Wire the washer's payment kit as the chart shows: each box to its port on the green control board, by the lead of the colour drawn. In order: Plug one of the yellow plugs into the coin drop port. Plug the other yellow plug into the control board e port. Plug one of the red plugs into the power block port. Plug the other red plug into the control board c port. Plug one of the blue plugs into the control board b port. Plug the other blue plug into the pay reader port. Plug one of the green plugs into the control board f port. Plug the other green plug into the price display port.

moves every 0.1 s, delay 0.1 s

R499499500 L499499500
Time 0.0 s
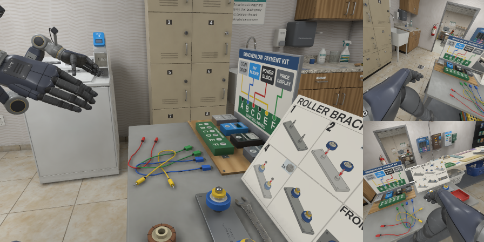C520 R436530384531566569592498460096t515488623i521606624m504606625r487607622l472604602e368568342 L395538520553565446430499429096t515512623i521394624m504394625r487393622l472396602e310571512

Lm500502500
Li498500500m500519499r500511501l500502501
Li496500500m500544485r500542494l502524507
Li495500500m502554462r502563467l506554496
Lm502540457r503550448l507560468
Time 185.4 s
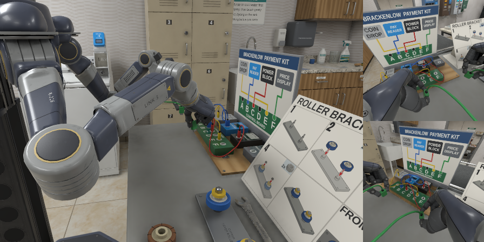C520 R511563427481586546592500539005t507532624i516559625m506545563r490543556l478542551e454543330 L501563468508587451401500485006t513468625i516440626m507455563r490457556l478458551e421574516

hold
B501496497
B505485488
B509472478
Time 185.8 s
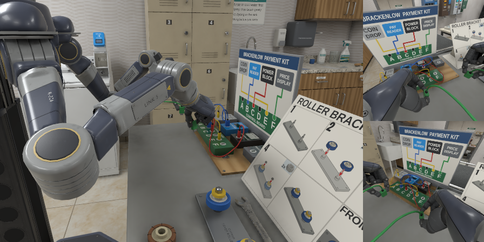C520 R511563426481587546592500538005t507532624i516559625m506545563r490543556l478542551e454543330 L502563467507587451401500486006t513468625i516440626m507455563r490457556l478458551e422574515

B511466474
B509471478
B505485488
hold
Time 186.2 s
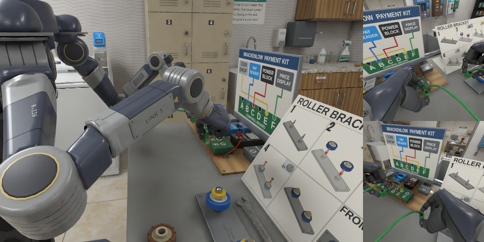C520 R519564403484586548595500532005t507532624i516559625m506545563r490543556l478542551e454543314 L513564444503587451400499493006t513468625i516440626m507455563r490457556l478458551e434574501

Lt503487496i501511497
hold
L501500497500500500500
hold
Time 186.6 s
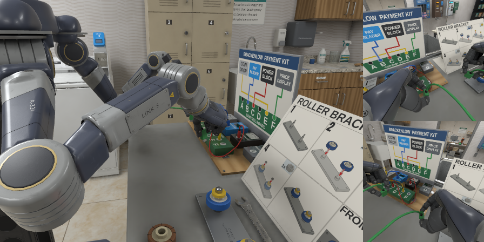C520 R517562407484587547595500532005t507532624i516559625m506545563r490543556l478542551e454543313 L511563448504587450400500492006t514468624i515439626m507455563r490457556l478458551e434574500

hold
hold
hold
hold
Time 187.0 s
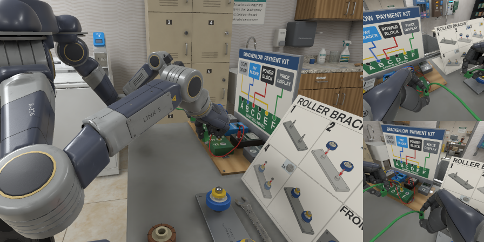C520 R518563405484586548595500532005t507532624i516559625m506545563r490543556l478542551e454543313 L511563446504587450400500492006t514467624i515439626m507455563r490457556l478458551e435574500

Lt501489497i502513496
R500500498 L501497498
R500500494501500500500 L504492497499499500500
R501499489 L510484494498497500500
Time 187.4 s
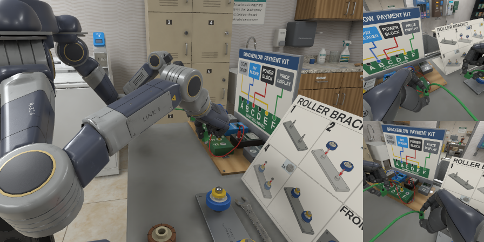C520 R518563404484586548595500532005t507532624i516559625m506545563r490543556l478542551e454543313 L512562446504587450400500492006t513468624i515439626m507455563r490457556l478458551e435573500

R502499484502500501500 L516475491497495499500
R504501483502500501500 L524471489496494499500
R506502484503500501500 L533472487495494499500
R508504489503501501500 L542477487495494499500
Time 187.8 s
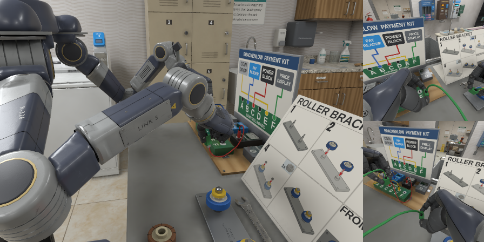C520 R519563398483585550595500532005t507532624i516559625m506545563r490543556l478542551e450545312 L521552442508584446401500485006t513468624i515439626m507455563r490457556l478458551e445567499

R509505496502502501500 L548485489496495499500t502487496i502514495
R509506503501502500500 L552494492496496499500t502485495i503516494
R509507508501502500500e508501505 L553501494496496499500t502482494i503518494e520479489
R508506510501502500500e509500505 L549508495496497499500t503480493i504520493e516482489
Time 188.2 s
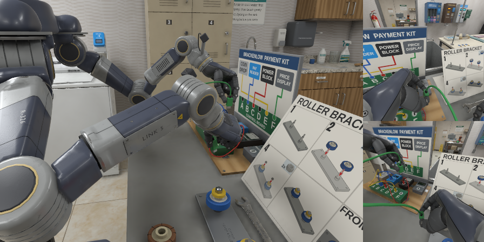C520 R524566397483583553596500530005t507532624i516559625m506545563r490543556l478542551e449547312 L543547436512581442402499478006t513468624i516440626m507455563r490457556l478458551e458556494

R507504508501502500500 L541515497497498498500t504478492i504522492e511488488
R504503506 L531524499498498498500t504476491i503524490e505497490
R502501504 L520531501t505476491
R500500502 L512536501499499499500t507477492
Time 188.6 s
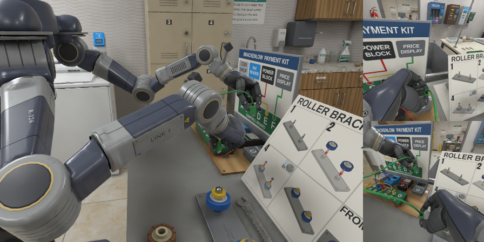C520 R527568400484582555596500528005t507532624i516559625m506545563r490543556l478542551e452548314 L560555434514578439403498476002t509465623i524442626m507455563r490457556l478458551e463550489

L507538502t511479492i494522489
L503537502t513484495i493520491
L501533502t515490497i493514494
L500529502t513491498i495512496
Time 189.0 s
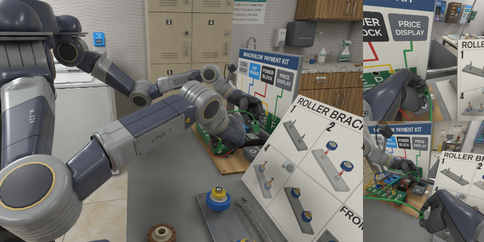C520 R527568400484582555596500528005t507532624i516559625m506545563r490543556l478542551e452548314 L563571434514578439403499476003t508466623i521441626m507455563r490457556l478458551e460555487

L499524501t510488497i498511496
L498518501t503486496i500510497
L498512501t500487496
L499506501
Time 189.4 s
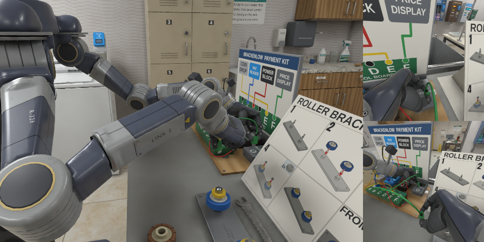C520 R527568400484582555596500528005t507532624i516559625m506545563r490543556l478542551e452548314 L563581434514578439403499476006t519468625i515439626m507455563r490457556l478458551e458559486

hold
Lt499488496i502512496
hold
hold
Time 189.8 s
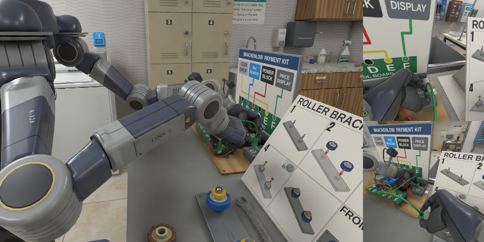C520 R527568400484582555596500528005t507532624i516559625m506545563r490543556l478542551e452548314 L564582434515578439403499475006t517468624i515439626m507455563r490457556l478458551e458559486

hold
hold
L498500501501500499500
L498500501502501498500
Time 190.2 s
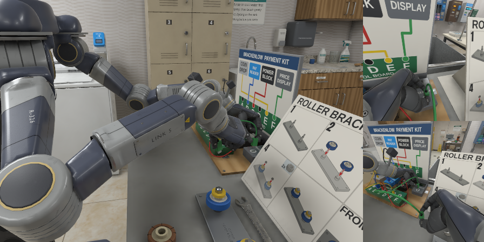C520 R527568400484582555596500528005t507532624i516559625m506545563r490543556l478542551e452548314 L564582434515578439403499475006t516468624i515439626m507455563r490457556l478458551e458559486

L498500500503503497500t500488497
L498501500503504496500
L498501501503504495500
L498501501503504495500
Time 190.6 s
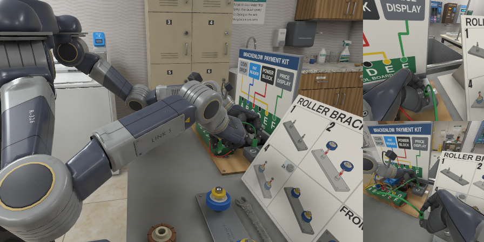C520 R527568400484582555596500528005t507532624i516559625m506545563r490543556l478542551e452548314 L563583434516579441402505480006t515468624i515439626m507455563r490457556l478458551e457560486

L498501500503505495500
L498501500503505495500
L498501501502503496500
L498500500501502497500
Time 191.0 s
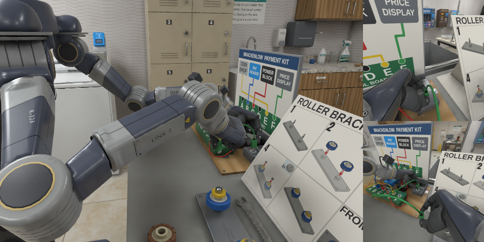C520 R527568400484582555596500528005t507532624i516559625m506545563r490543556l478542551e452548314 L563583434518581444402513487006t514468624i515439626m507455563r490457556l478458551e456561487

L498500500
hold
L499499501t500488496i502512496
hold
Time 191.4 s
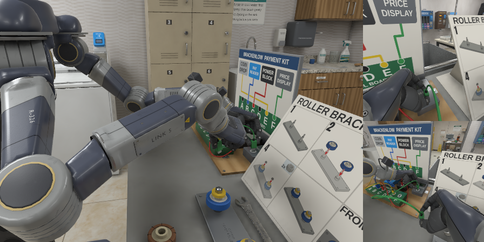C520 R527568400484582555596500528005t507532624i516559625m506545563r490543556l478542551e452548314 L563584434519581444402515488006t514468624i515439626m507455563r490457556l478458551e455562487

hold
L499499501501500501500
L499499501502499502500
L499499500503498503500
